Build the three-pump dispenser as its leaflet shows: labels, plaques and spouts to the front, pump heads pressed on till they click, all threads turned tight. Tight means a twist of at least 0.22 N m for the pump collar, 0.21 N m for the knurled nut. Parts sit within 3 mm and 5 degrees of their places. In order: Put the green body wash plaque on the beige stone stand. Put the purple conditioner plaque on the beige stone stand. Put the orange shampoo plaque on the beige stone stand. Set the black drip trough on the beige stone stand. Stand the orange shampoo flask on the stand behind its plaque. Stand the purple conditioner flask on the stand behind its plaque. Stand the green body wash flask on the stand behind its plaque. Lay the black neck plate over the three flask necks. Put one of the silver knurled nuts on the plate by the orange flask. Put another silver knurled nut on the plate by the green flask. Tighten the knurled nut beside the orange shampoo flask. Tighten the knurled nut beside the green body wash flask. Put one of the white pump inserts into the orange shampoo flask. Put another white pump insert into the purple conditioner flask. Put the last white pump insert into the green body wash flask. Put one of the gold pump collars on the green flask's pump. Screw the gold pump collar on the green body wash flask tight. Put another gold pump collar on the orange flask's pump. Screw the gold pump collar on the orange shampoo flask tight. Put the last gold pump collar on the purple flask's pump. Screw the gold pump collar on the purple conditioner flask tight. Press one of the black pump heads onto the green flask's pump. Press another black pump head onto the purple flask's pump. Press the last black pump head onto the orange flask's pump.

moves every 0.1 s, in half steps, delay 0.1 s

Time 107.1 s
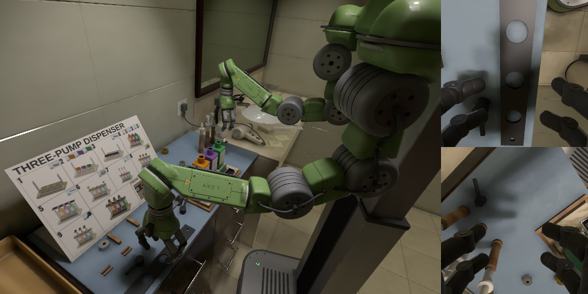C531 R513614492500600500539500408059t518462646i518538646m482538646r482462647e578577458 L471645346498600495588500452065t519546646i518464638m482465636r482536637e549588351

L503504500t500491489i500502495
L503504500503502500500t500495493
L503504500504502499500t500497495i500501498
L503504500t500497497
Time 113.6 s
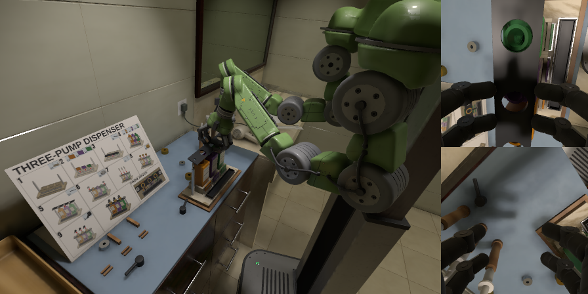C531 R513614492500600500539500408059t518462646i518538646m482538646r482462647e578577458 L501611436476596513585528454035t518526631i518475630m482475630r482526630e560581372

L497522497
L492514500
L490506504497500494500
L494500503489500483500
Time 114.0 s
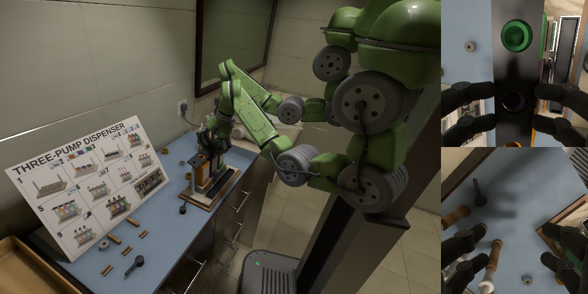C531 R513614492500600500539500408059t518462646i518538646m482538646r482462647e578577458 L500615436476596513585528454035t518526631i518475630m482475630r482526630e560582371

L496500501484500471500
L494502503482500468500
L497500500486500475500
L501502499494500487500t500490496m500514494r500484492
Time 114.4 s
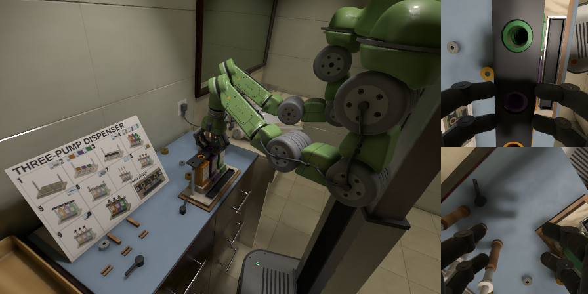C531 R513614492500600500539500408059t518462646i518538646m482538646r482462647e577577458 L499616436494600503588507453035t518527631i518475630m482475630r482526630e552574379

L503504497
L506504495
L506506495
L501504499500500500500
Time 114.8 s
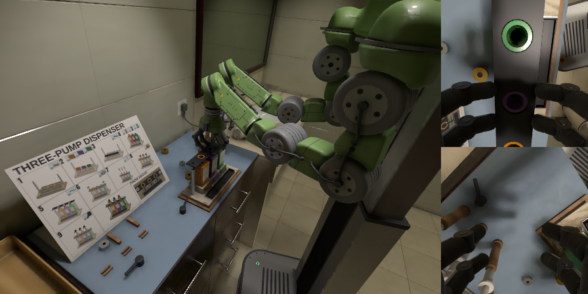C531 R513614492500600500539500408059t518462646i518538646m482538646r482462647e578577458 L500616436500600500588500452035t518526631i518475630m482475630r482526630e550571380

L500504500
hold
hold
hold
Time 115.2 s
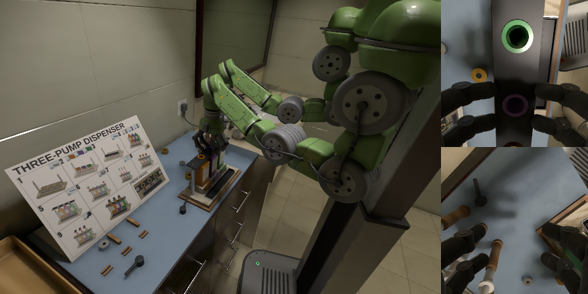C531 R513614492500600500539500408059t518462646i518538646m482538646r482462647e578577458 L499617436500600500588500452035t518526631i518475630m482475630r482526630e550572380

hold
L502500496
hold
L502498496
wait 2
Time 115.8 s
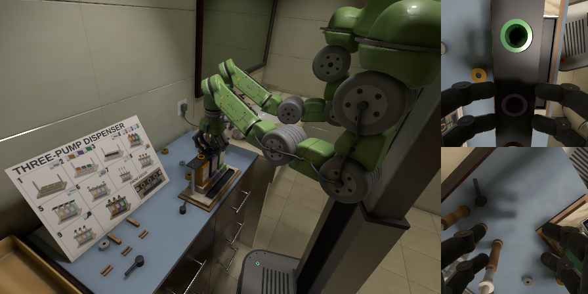C531 R513614492500600500539500408059t518462646i518538646m482538646r482462647e578577458 L499617436500600500588500452035t518526631i518475630m482475630r482526630e550572380

L500506497
L500514497
L503516497
L503514497
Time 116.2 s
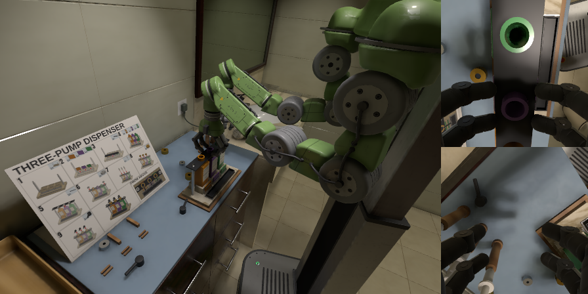C531 R513614492500600500539500408059t518462646i518538646m482538646r482462647e578577458 L499619436500600500588500452035t518526631i518475630m482475630r482526630e550573380

L502508496
L500502497
hold
hold
Lt500492497i500511495m500511496r500487494
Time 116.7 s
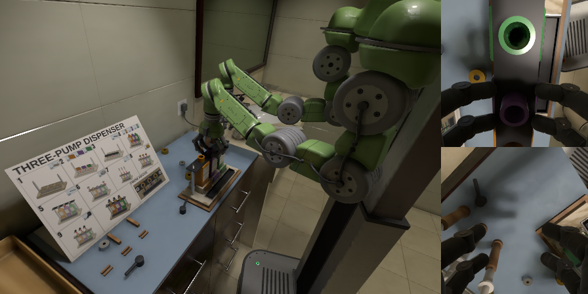C531 R513614492500600500539500408059t518462646i518538646m482538646r482462647e578577458 L499621436500600500588500452035t518526631i518475630m482475630r482526630e550574380

Lt500497499i500504499m500504499r500495498
Lt500501500i500499500m500499500r500501500
Lt500502500
Lt500503500i500497500m500497500r500503500
Lt500503500i500497500m500497500r500503500
L503500497t500505501i500493501m500494501r500506502
Lr500505501
Lt500502501m500496501r500503501
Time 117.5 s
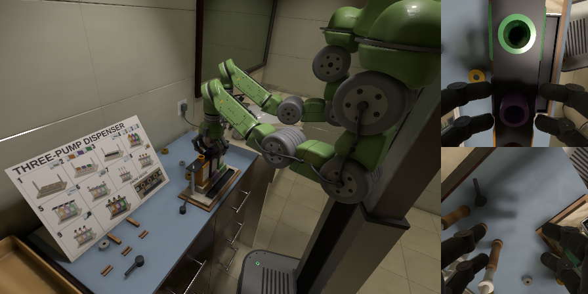C531 R513614492500600500539500408059t518462646i518538646m482538646r482462647e578577458 L499621436500600500588500452045t518532631i518470631m482470631r482531631e550574380

hold
L501494499
L501476499
L501458499
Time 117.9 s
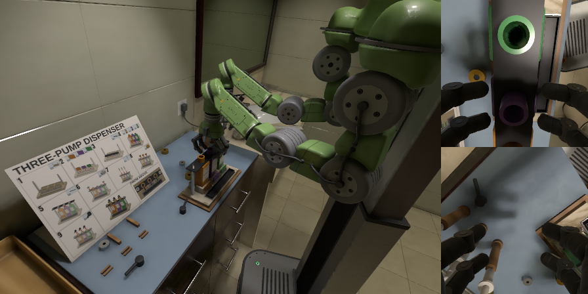C531 R513614492500600500539500408059t518462646i518538646m482538646r482462647e578577458 L499620436500600500588500452049t519533632i518467631m482468631r482532632e550574380

L503448497
L502450496
L501470499
L501490499
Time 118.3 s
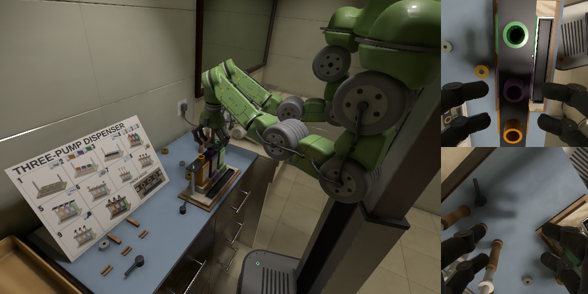C531 R513614492500600500539500408059t518462646i518538646m482538646r482462647e578577458 L499610436499600500588501452049t519533632i518467631m482468631r482532632e550568380

hold
hold
Lt500502502i500498502m500498502r500502502
Lt500510509i500490509m500489509r500511509
Lt500522514i500475515m500474515r500526515
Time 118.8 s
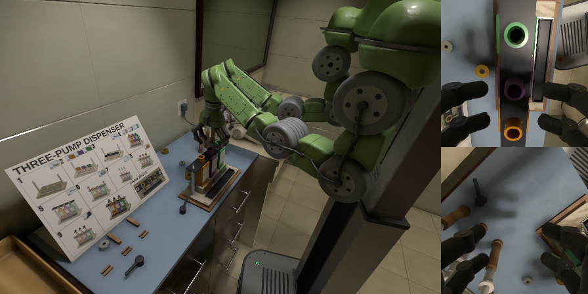C531 R513614492500600500539500408059t518462646i518538646m482538646r482462647e578577458 L499610436500600500588500452050t519533632i518467632m482467632r482533632e550567380

Lt500532512i500470513m500470513r500530513
Lt500526506i500475506m500475506r500525506
Lt500519500i500483500m500483500r500517500
Lt500509499i500491499m500491499r500509499
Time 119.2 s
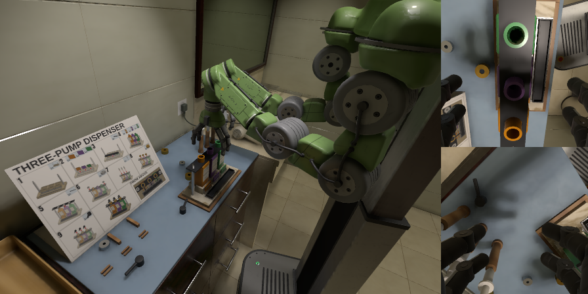C531 R513614492500600500539500408059t518462646i518538646m482538646r482462647e578577458 L499610436500600500588500452119t519567647i518433647m482433647r482568647e550567380

hold
hold
L483484475500502503500t500494500i500504500m500504500r500496500
L460468453497504506500t500486500i500510500m500510500r500491500
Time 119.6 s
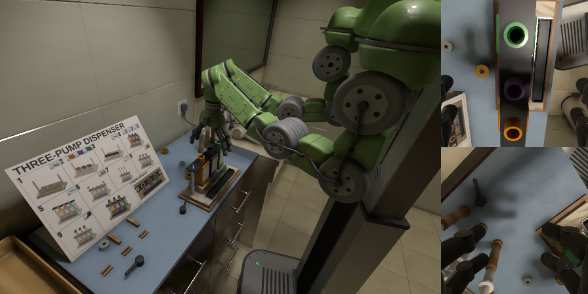C531 R513614492500600500539500408059t518462646i518538646m482538646r482462647e578577458 L499610436500600500588500452126t519574646i518426646m482426646r482574646e550567380

L444462435497504508500i500513500m500513500r500488500
L436466423495506510500t500491500i500512500m500512500r500488500
L430482417494506511500t500495500i500512500m500512500r500488500
L427500417494506511500t500496500i500512500m500512500r500488500
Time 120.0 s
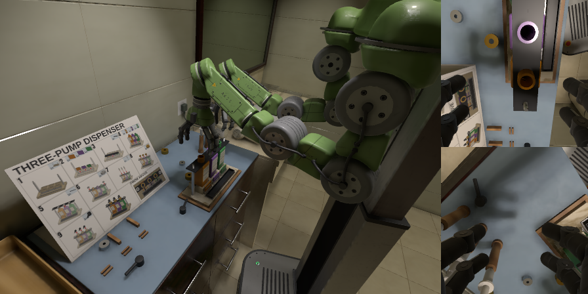C531 R513614492500600500539500408059t518462646i518538646m482538646r482462647e578577458 L486603421493600498586504449102t519559647i518441646m482441647r482560647e547565376

L429516419494506511500t500496500i500512500m500512500r500488500
L430524420495508513500t500494500i500512500m500512500r500488500
L432530419495508513500t500492500i500512500m500512500r500488500
L433534420494506511500t500491500i500512500m500512500r500488500
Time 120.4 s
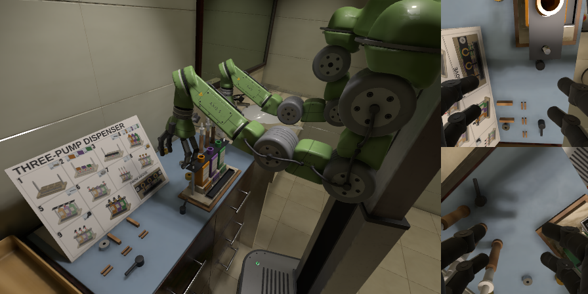C531 R513614492500600500539500408059t518462646i518538646m482538646r482462647e578577458 L470607403486599495582509444081t519553647i518456646m482456647r482545647e543570371

L431538422494506511500t500491500i500512500m500512500r500488500
L433538423494506511500t500491500i500511500m500511500r500488500
L433538423492506512500t500491500i500505500m500505500r500495500
L431538422494506514500t500489500i500504500m500504500r500495500
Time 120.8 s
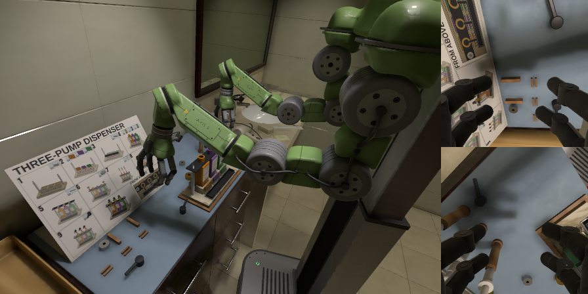C531 R513614492500600500539500408059t518462646i518538646m482538646r482462647e578577458 L455615386479597491579512440056t519541647i518469647m482469647r482531647e537578367

L431538422495506513500t500488500
L433538423494508511500t500497499i500508498m500508498r500491498
L431538425492508512500t500499500i500501500m500501500r500499500
L431540425492506512500t500497500i500503500m500503500r500497500
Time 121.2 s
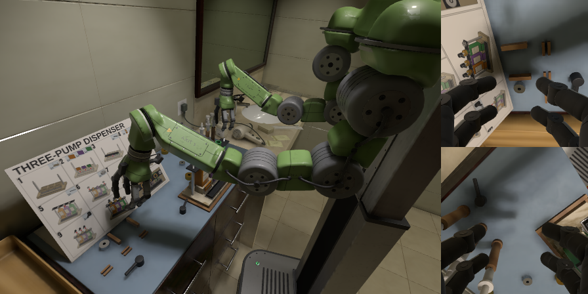C531 R513614492500600500539500408059t518462646i518538646m482538646r482462647e578577458 L440623369471595488575514435041t519531646i518474646m482474646r482525646e532582362

L434544425492506512500t500489498i500510498m500510498r500490498
L440548431494506511500t500499500i500499500m500499500r500501500
L456556448494506511500t500501501i500496501m500496501r500505501
L473558470495504510500t500503501
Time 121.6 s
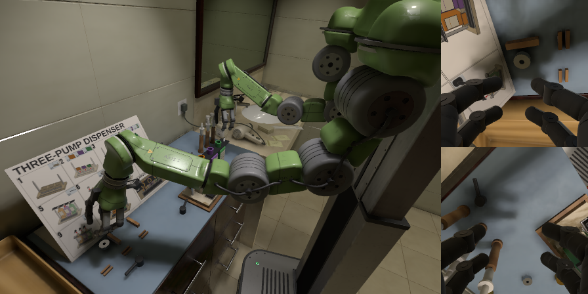C531 R513614492500600500539500408059t518462646i518538646m482538646r482462647e578577458 L425633353464592485571516431032t519526646i518477645m482477645r482522646e525584356

L491540490
hold
hold
hold
